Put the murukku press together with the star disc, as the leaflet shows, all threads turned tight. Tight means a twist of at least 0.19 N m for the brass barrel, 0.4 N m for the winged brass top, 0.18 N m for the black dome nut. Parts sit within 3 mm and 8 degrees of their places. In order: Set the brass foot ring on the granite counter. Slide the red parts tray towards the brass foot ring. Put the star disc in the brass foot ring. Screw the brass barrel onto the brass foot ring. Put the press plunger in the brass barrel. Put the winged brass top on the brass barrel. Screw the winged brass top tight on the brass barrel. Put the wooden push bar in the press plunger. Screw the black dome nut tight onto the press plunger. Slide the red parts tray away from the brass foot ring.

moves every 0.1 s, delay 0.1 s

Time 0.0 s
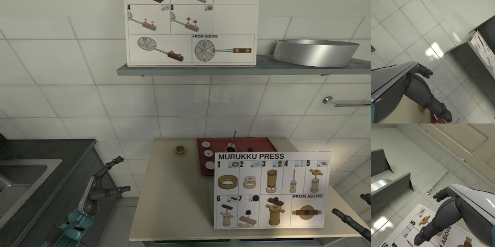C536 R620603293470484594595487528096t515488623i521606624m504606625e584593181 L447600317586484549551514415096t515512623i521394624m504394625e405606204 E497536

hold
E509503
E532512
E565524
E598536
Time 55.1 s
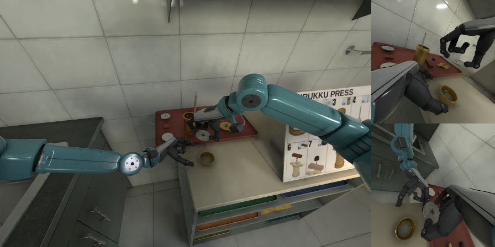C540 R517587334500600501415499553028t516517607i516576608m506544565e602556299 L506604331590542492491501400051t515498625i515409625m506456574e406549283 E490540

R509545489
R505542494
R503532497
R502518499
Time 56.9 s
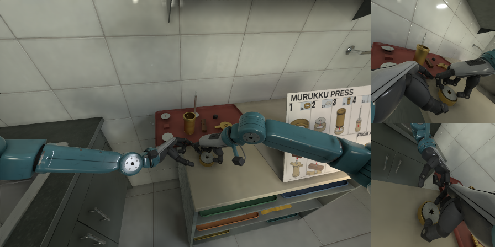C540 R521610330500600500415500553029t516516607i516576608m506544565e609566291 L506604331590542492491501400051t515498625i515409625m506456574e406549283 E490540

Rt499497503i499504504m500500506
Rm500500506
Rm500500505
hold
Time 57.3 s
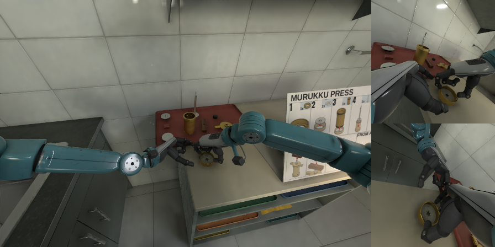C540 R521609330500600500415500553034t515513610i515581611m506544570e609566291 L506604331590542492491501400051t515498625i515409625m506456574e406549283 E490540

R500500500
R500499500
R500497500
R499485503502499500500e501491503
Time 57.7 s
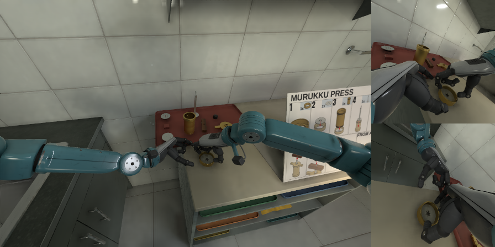C540 R521609330500600500415500553034t515513610i515581612m506544573e609565291 L506604331590542492491501400051t515498625i515409625m506456574e406549283 E490540

R497466507505496501500m500500501e500484507
R494457516508493502500
R490460526512490502500m500500501
R486465533514488502500m500500501
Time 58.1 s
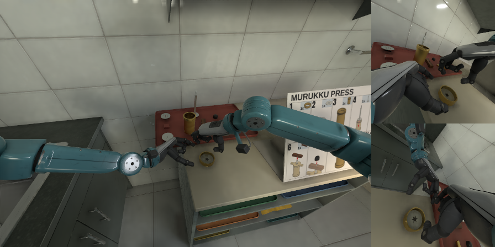C540 R519595335498600509412494547035t515513610i515581612m506543573e609560293 L506604331590542492491501400051t515498625i515409625m506456574e406548283 E490540

R485468535515487503500
R486469536515487503500
R487469536515487503500
R487469536515487502500
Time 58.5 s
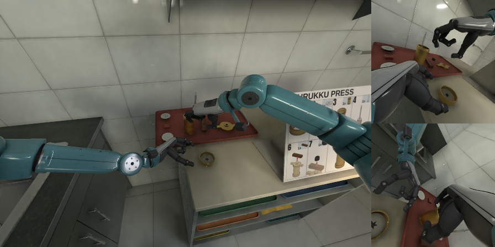C540 R514583348492596526406484530035t515513610i515581612m506543574e603557299 L506604331590542492491501400051t515498625i515409625m506456574e406548283 E490540

R487469535515487502500
R489476528512490502500
R495488514
R499498503
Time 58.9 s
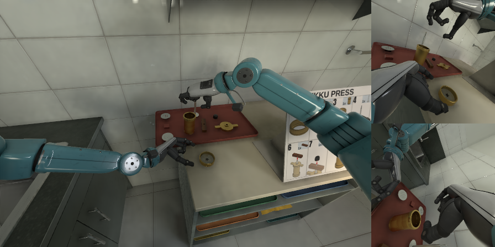C540 R508570364482589543403477508035t515513610i515581612m506543574e595555304 L506604331590542492491501400051t515498625i515409625m506456574e406548283 E490540

hold
R500500500
hold
Rt500499503i500503504m500500504
Rt501492510i502511511m499505523
Rt501484512i505519512m499528543
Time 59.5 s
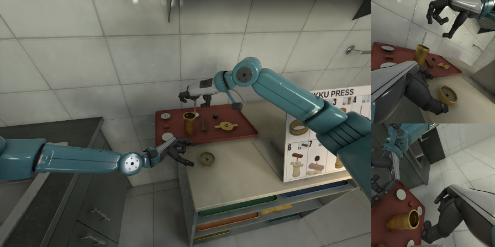C540 R508570364482588543403477508035t515512611i515581612m506543574e595554304 L506604331590542492491501400051t515498625i515409625m506456574e406548283 E490540

Rt498479509i505516508m499552543
Rt500484503i506511502m500554525
Rt501493500i505505499m502533506
Rt500497499m502516499
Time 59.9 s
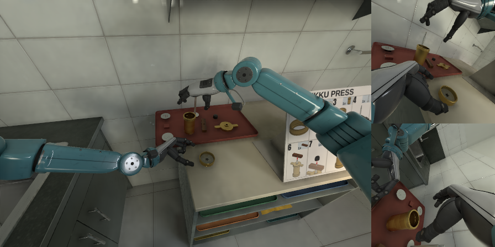C540 R508570364482588543403477508091t515491624i521604625m505590626e595554304 L506604331590542492491501400051t515498625i515409625m506456574e406548283 E490540

Rm501506500
hold
Ri500504499m500501500
hold
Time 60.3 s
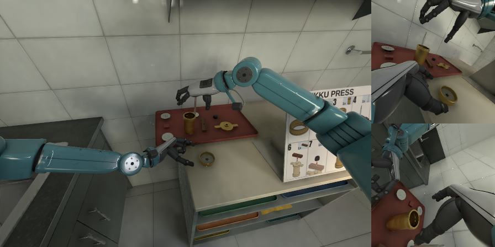C540 R508570364482588543403477508096t515488623i524602626m506606626e595554304 L506604331590542492491501400051t515498625i515409625m506456574e406548283 E490540

hold
hold
hold
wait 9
R498507505494500498500t500510502i500494501m500496500
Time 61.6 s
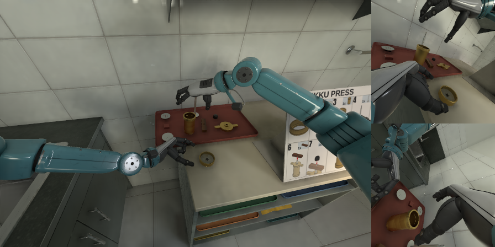C540 R508570364482588543403477508096t515488623i524606624m506606625e595554304 L506604331590542492491501400051t515498625i515409625m506456574e406548283 E490540

R496514510488500495500t500511502i500488501m500490500
R495517512485500494500t500510501i500486500m500488500
R495517511485500494500t500506500i500495500m500489500
R495517511485500494500t500505500i500497500m500495500
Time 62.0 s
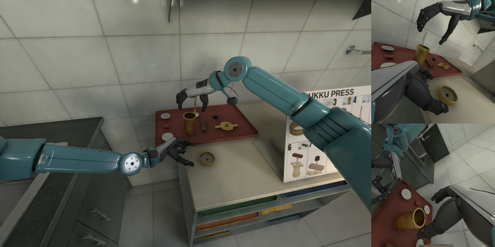C540 R507576367488595528402485511080t515499624i524592625m506595625e588553307 L506604331590542492491501400051t515498625i515409625m506456574e406548283 E490540

R495518511485500494500t500502500i500497500m500499500
R496520510486500494500t500506500i500495500m500498500
R497520508488500495500t500501500i500499500
R498518504492500496500i500501500
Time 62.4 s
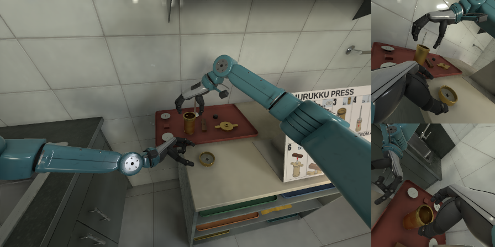C540 R505583370496599509401495513072t515503624i524589625m506592625e574551312 L506604331590542492491501400051t515498625i515409625m506456574e406548283 E490540

R499514501495500497500
R500508500
hold
hold
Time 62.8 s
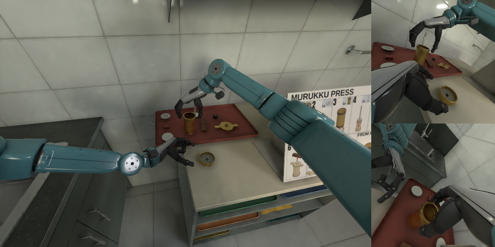C540 R505589371500600500401500513072t515504624i524590625m506590625e568551313 L506604331590542492491501400051t515498625i515409625m506456574e406548283 E490540

hold
Rt500505500i500495500m500495500
hold
Rt500505500i500495500m500495500
Rt500505500i500495500m500495500
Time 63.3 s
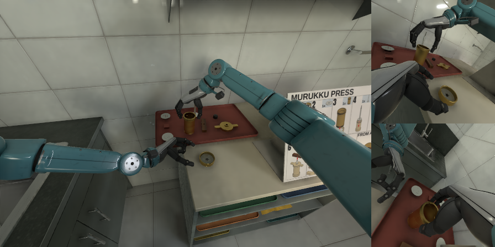C540 R505589371500600500401500513063t515507624i524585625m506586625e568551313 L506604331590542492491501400051t515498625i515409625m506456574e406548283 E490540

Rt500504500i500495500m500495500
Rt500504500i500495500m500495500
Rt500504500i500495500m500495500
Rt500504500i501500500m500495500
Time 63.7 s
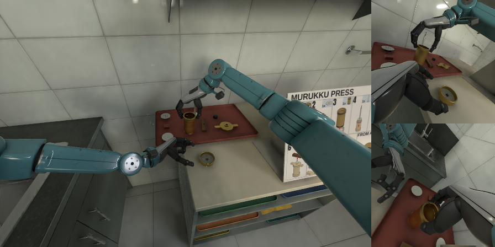C540 R505589371500600500401500513053t515512624i524580625m506580625e568551313 L506604331590542492491501400051t515498625i515409625m506456574e406548283 E490540

Rt501510499i500495500m500496499
Rt501523497i499490499m500491498
Rt502532493i498484498m500486496
Ri498485497
R500489499500499500500t502532492i498482497m500483495
R501468497500497500500e500481502
R504452490500493501500e505474501
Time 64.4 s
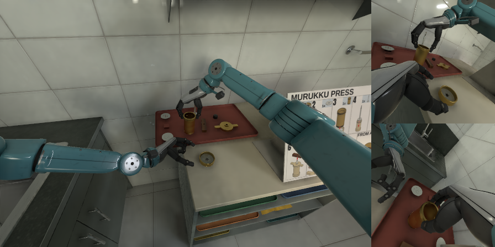C540 R505588371500600500401500512049t515515624i524579625m506579625e568551313 L506604331590542492491501400051t515498625i515409625m506456574e406548283 E490540

R509450479500489500500
R512457469500486500500
R514462464500484500500
R516472462499482500500
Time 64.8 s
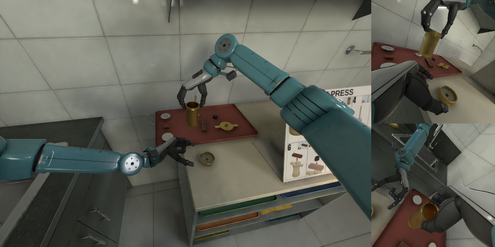C540 R508569363500600501400500498049t515515625i524579625m506579625e573543313 L506604331590542492491501400051t515498625i515409625m506456574e406549283 E490540

R516484460499481500500
R516503460499481500500
R515521462500482500500e526518491
R514533464499483500500e525522490
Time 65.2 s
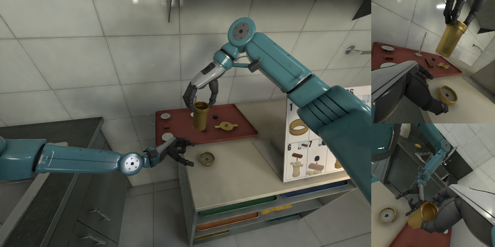C540 R515563347500600501404500472049t515515625i524579625m506579625e582544311 L506604331590542492491501400051t515498625i515409625m506456574e406549283 E490540

R513538466499484500500e522524489
R512538471499486500500e518523489
R509534479499489500500e512519491
R505524487499483500500t504532492e498512499
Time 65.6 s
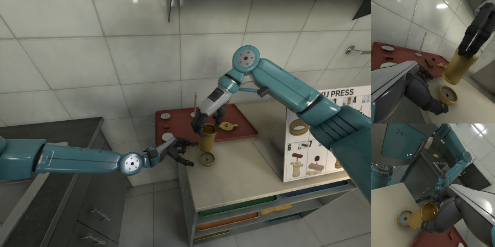C540 R520575334500600501412500453049t515515625i524579625m506579625e591553306 L506604331590542492491501400051t515498625i515409625m506456574e406549283 E490540

R501512495499468500500e478503509
R499503499500457499500e465493515
R499499500500453499500e464480516
R500498500500463500500e474477512
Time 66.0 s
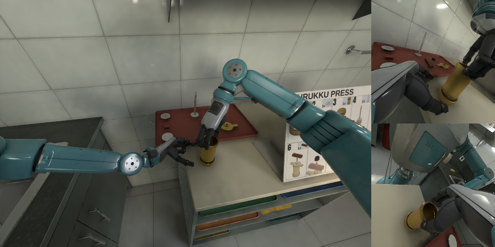C540 R522584330499600500440500420049t516514625i524579625m506578625e585555308 L506604331590542492491501400051t515498625i515409625m506456574e406549283 E490540

R500498500500481500500
hold
hold
hold
